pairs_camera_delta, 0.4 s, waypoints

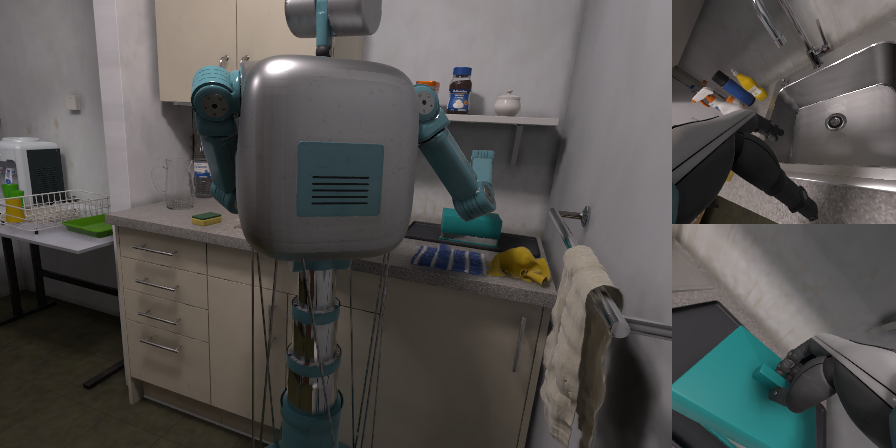R 494 -51 1489, -1 95 30, 33 -28 90, 10, tips 15 32 124, 24 56 125, 4 59 125. L -111 -84 1400, -5 97 25, 26 25 -93, 96, tips 15 12 123, 21 -106 124, 4 -106 125. Base. Camera 706, 5 -97 -25

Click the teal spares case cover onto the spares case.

R: position x=+1 y=-1 z=+1 rotation rx=-0.9 ry=+2.9 rz=+0.4 grip=-10 thumb thumb_x=+5 thumb_y=+21 thumb_z=-7 index index_x=-4 index_y=-16 index_z=-7 middle middle_x=+0 middle_y=-5 middle_z=-2 | L: position x=+0 y=+0 z=+0
